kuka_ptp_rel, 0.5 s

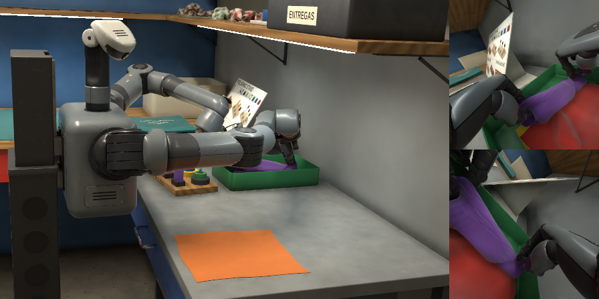R joints 88 18 -71 62 83 -39 -19, 706 186 63, 38 12 -92, 22 95 21, 0, tips 14 42 121, 23 46 123, 6 54 122, -14 43 56. L joints 92 79 -85 123 -128 93 -46, 544 227 55, 43 -2 -90, -45 -87 -19, 0, tips 17 -36 123, 24 -50 125, 6 -45 123, -14 -43 56. Torso joints 458. Base. Camera -149 -1466 549, 34 91 -24, 94 -34 5

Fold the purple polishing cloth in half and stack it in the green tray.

R: PTP_REL {A1 2.71, A2 -2.30, A3 1.86, A4 -3.68, A5 1.65, A6 -2.39, A7 -1.33}
R: GRIP(0.3)
L: PTP_REL {A1 1.52, A2 1.98, A3 1.43, A4 0.08, A5 2.14, A6 0.35, A7 -2.56}
